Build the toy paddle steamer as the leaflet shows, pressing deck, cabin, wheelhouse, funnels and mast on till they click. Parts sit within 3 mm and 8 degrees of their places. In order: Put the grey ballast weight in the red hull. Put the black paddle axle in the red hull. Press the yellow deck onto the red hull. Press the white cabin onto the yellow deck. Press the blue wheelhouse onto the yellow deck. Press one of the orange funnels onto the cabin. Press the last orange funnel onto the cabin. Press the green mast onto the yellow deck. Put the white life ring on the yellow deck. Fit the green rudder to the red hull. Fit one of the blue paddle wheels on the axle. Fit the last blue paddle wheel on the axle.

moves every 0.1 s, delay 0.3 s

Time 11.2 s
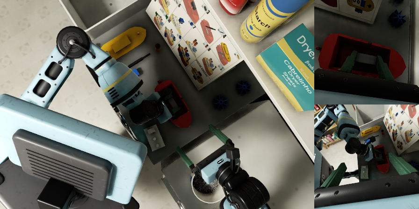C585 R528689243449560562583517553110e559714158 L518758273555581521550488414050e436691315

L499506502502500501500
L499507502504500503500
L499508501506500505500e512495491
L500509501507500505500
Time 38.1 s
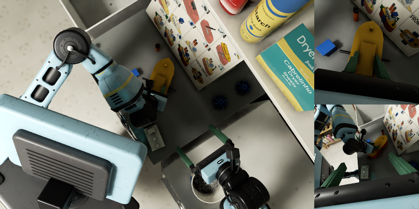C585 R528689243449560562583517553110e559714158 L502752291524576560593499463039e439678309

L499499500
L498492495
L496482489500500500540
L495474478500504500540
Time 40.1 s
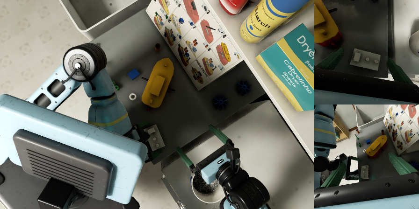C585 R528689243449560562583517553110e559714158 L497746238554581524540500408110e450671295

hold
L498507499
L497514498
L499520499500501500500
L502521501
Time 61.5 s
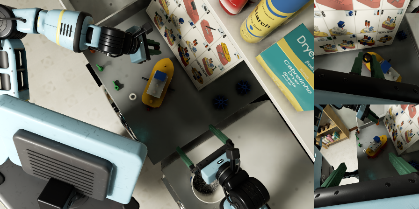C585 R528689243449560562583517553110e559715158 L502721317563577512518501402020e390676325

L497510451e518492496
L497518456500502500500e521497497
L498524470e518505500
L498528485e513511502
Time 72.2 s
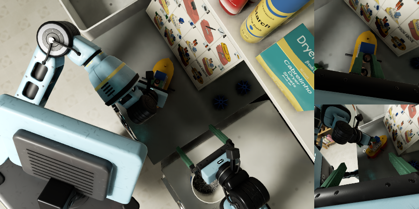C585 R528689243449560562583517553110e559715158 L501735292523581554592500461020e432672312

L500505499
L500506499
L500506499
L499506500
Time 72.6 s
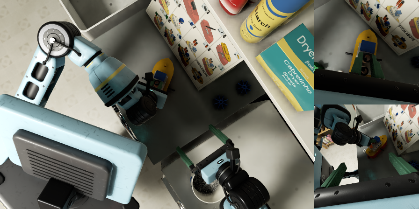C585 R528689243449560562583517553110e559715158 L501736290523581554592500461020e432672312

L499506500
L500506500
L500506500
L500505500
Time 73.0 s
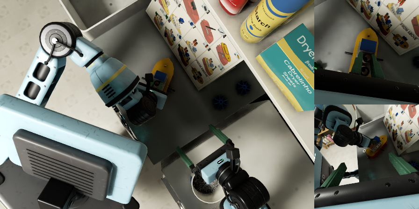C585 R528689243449560562583517553110e559715158 L501739290523581554592500461020e433674312

hold
hold
L500500500500500500500
hold
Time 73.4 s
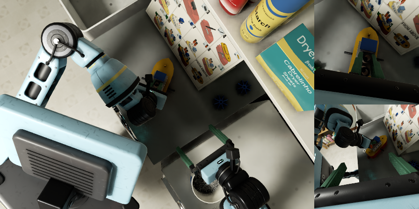C585 R528689243449560562583517553110e559714158 L501740290523581555592500461020e433675312

hold
hold
L500500500500500500514
hold
hold
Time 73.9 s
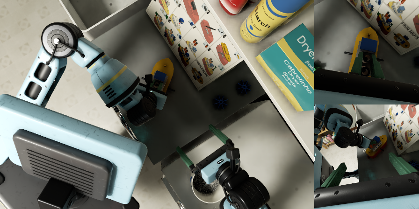C585 R528689243449560562583517553110e559715158 L501740290523580555592500461020e433675312

hold
hold
L499496498499500501500
L497488494
L492479492500502500500
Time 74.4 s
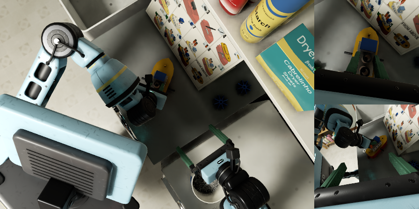C585 R528689243449560562583517553110e559715158 L501740290523581555592500461034e433675312

L484473491500505500500
L474475498500510500500
L464484508500515500500
L461492514499517500500
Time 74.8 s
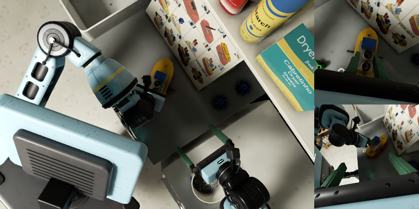C585 R528689243449560562583517553110e559715158 L498734288524581554591500459034e432672312

L463497515499518500500e438506521
L466499515500518500500e437509516
L470500514500518500500
L474500516500518500500
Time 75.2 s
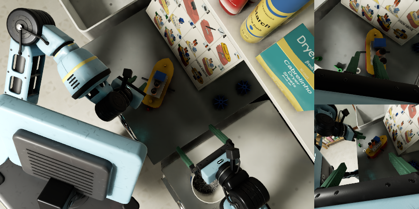C585 R528689243449560562583517553110e559715158 L483727291535581547580500440034e413669319

L477500520500518500500
L478501520500518500500
L476501520500519500500
L472500517500519500500
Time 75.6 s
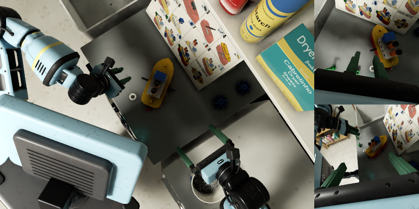C585 R528689243449560562583517553110e559715158 L470727299547581536560500420034e385676325

L469500514500518500500
L466500509500518500500
L463501506500519500500
L463504504500519500500
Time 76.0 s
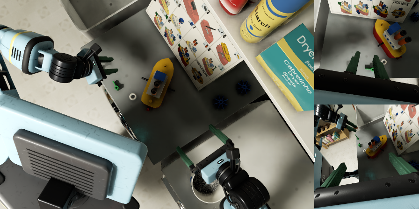C585 R528689243449560562583517553110e559715158 L459727307555581521536500407034e359688322

L464508505500518500500
L468516508500518500500
L473525509500519500500e479520476
L482532507500517500500e489514485
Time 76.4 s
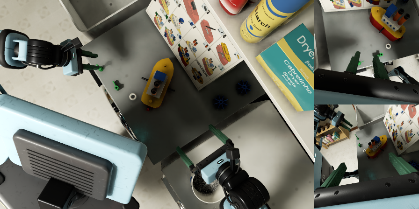C585 R528689243449560562583517553110e559715158 L443728310559581505509500400034e337700310

L493534502501514500500e496505494
L500530499501510501500e501500501
L502521499500507500500
L502511499500504500500
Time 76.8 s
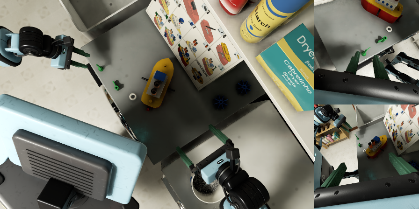C585 R528689243449560562583517553110e559714158 L433739313558581490484500401034e327709300

hold
hold
L500501501
L503506502500501500500
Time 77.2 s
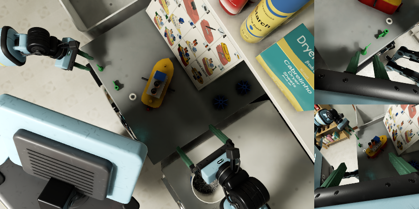C585 R528689243449560562583517553110e559715158 L433747312557581485474500403034e327709300

L507512503500502500500
L510517501500502500500
L511519499500503500500
L511517497
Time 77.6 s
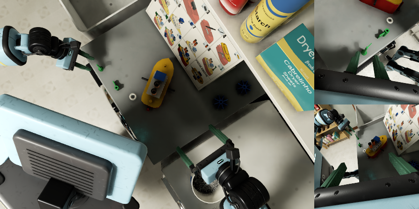C585 R528689243449560562583517553110e559715158 L434749313556581484473500404034e328708301

L509514497500501500500
L507510498
L504506499
L502503499
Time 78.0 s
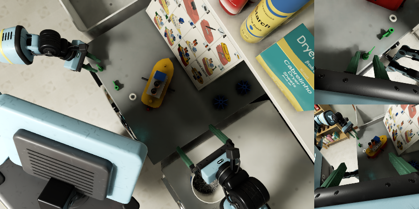C585 R528689243449560562583517553110e559715158 L439757312556581482470500405034e332706306

hold
hold
L500500500500500500466
hold
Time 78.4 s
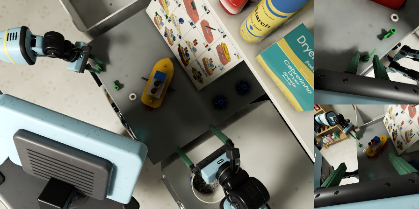C585 R528689243449560562583517553110e559715158 L441759312556581482470499405034e334705307

hold
hold
hold
hold
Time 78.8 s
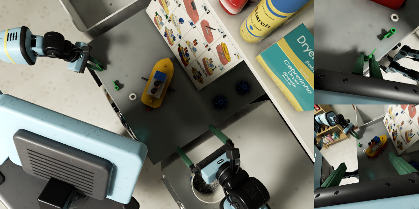C585 R528689243449560562583517553110e559715158 L441759312556581482470499405008e334705308

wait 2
L500490500
L500478500500501500500
L500467500500505500500
L503460499500510500500
L514459499500514500500
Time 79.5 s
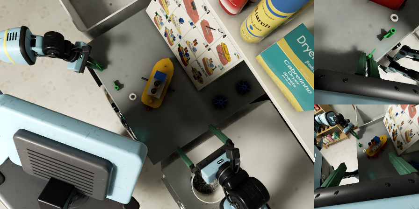C585 R528689243449560562583517553110e559715158 L441758312556581482470499405007e334705307

L526464499500517500500
L535475498500518500500e543474527
L540486498500518500500e548471526
L540494499501518500500e552477523
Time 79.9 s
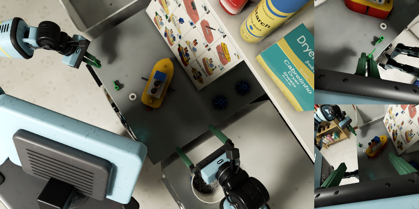C585 R528689243449560562583517553110e559715158 L443741311553581475458500409007e337702311

L539498500501518500500e552484519
L539499499500518500500e553486515
L539500499500518499500
L539501500500518499500
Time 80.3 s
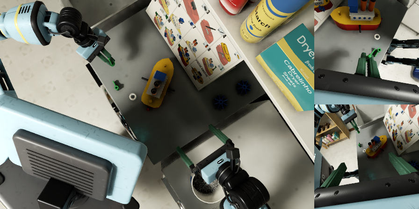C585 R528690243449560562583517553110e559715158 L459734310544581461434500425007e358691322

L540500500501519500500
L541500499501519500500
L542500499500518500500
L545502500500517500500
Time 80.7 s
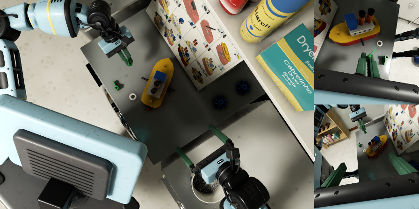C585 R528689243449560562583517553110e559715158 L477734310532581450416500446007e382687328

L546504501501517500500
L541509500501514499500
L533513500501510499500
L518515501501505500500
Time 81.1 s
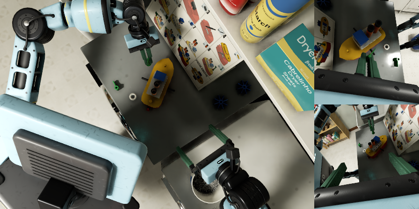C585 R528689243449560562583517553110e559714158 L495734309516581443404499472007e410687326

L506514501
L500509502
L500503501
hold
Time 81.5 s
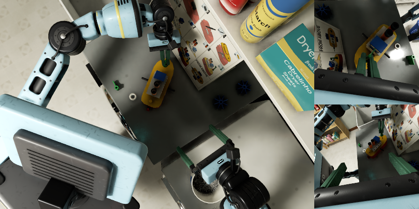C585 R528690243449560562583517553110e559715158 L509739309507581441401500488007e431692318

hold
hold
L499502500
L498504501499500499500e496498501
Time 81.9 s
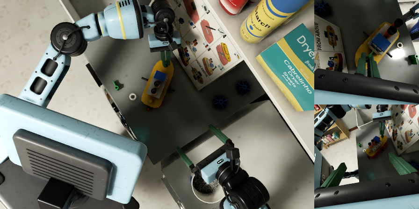C585 R528689243449560562583517553110e559715158 L509741309507581442401500487007e431693318

L498506501e497499501
L499505500e497502501
L500507500
L500506500
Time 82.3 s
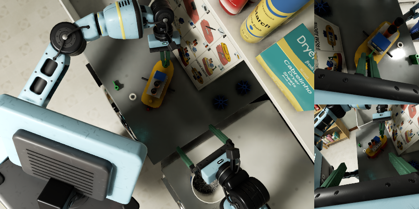C585 R528689243449560562583517553110e559714158 L509742309508581441401501487007e430693319

L500506500
L500506500
L500505500
L500505500
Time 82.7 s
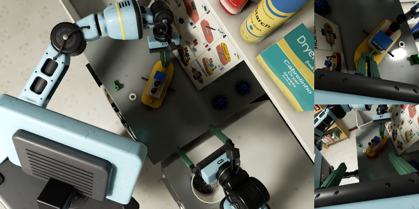C585 R528689243449560562583517553110e559714158 L509745309508580441401501487007e430694319

L500504500
hold
hold
L500500500500500500500
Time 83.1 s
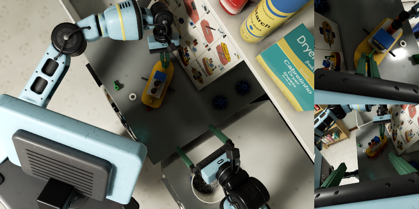C585 R528689243449560562583517553110e559714158 L509747309508580441401501487007e430695319

hold
hold
hold
L500500500500500500515
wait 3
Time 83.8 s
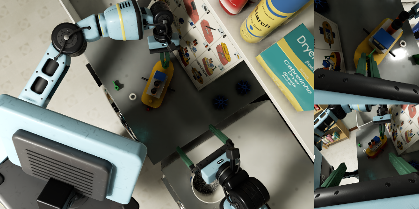C585 R528689243449560562583517553110e559714158 L509747309508580441401501487007e430696319

L500499501
L500492503
L499483506500500500535
L499470510500498500500
L498460512500495500500
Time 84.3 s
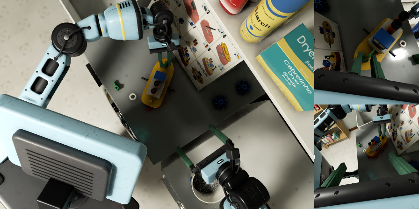C585 R528689243449560562583517553110e559714158 L509746310508580441401500487022e430696319

L490455506500491500500
L480457499500488500500
L473469489500487500500e449478515
L469483480500486500500e445484514
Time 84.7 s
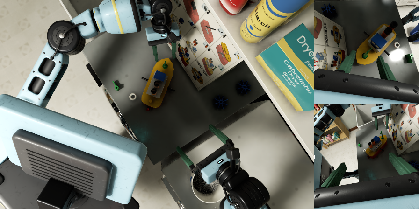C585 R528689243449560562583517553110e559714158 L508732314511580441402500482057e430691319

L466492474500485500500e443488511
L463496471499485500500
L461499468499484500500
L459504466499482500500
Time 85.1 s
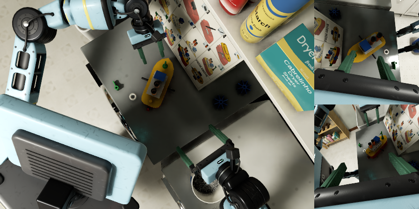C585 R528690243449560562583517553110e559714158 L496721308523581446407501462057e409681325

L461511467499482501500e447500496
L465522469499482501500
L473534474500483501500
L484544482500484501500
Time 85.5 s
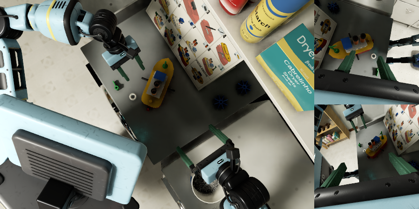C585 R528689243449560562583517553110e559714158 L479721294536581453420501440057e384680326

L493547489499486500500
L499543494499489500500e501509502
L502536498500492500500
L502526499500495500500
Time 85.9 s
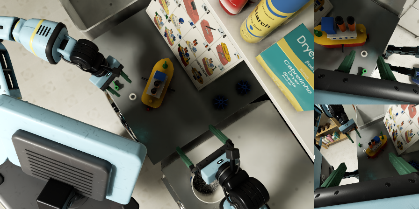C585 R528689243449560562583517553110e559714158 L469737285546581464438500422057e369684325

L501516500
L500507501500499500500
hold
L500500500
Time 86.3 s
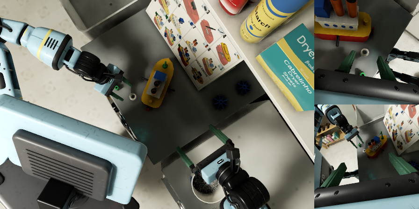C585 R528689243449560562583517553110e559714158 L470751284550581468447500415057e370687326

hold
L502502499
L505508498
L507515497
L509519495
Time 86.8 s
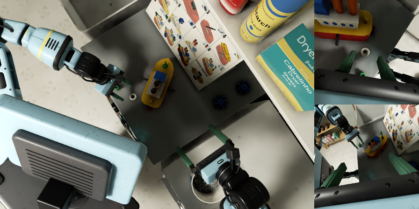C585 R528689243449560562583517553110e559714158 L470752284550581469447500415057e371688326

L509520494e521501503
L508518495e520501502
L507514497e514503502
L505511498e511505501
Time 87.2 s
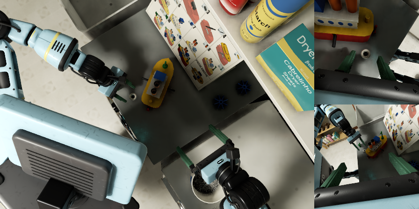C585 R528689243449560562583517553110e559714158 L473757282550581469447500415057e376689327

L503507498e507503501
Le503502500
hold
hold
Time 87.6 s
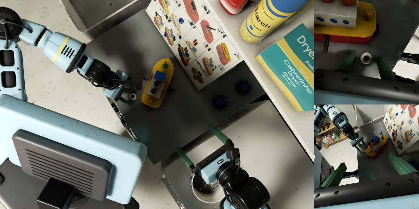C585 R528689243449560562583517553110e559714158 L476764281550581469447500415057e383690328

L500499500500500500462
L500500500
hold
hold
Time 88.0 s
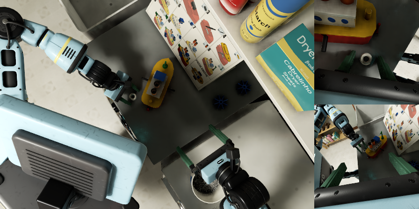C585 R528689243449560562583517553110e559714158 L476765280550581469447500415057e383691328

hold
hold
hold
hold
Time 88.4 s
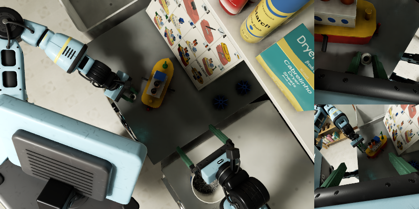C585 R528689243449560562583517553110e559714158 L476765280550581469447500415030e383691328

L500490500
L500480500500499500500
L501475498500493500500
L502475495500488501500
L503477493500485501500
L503481491500483501500e509488498
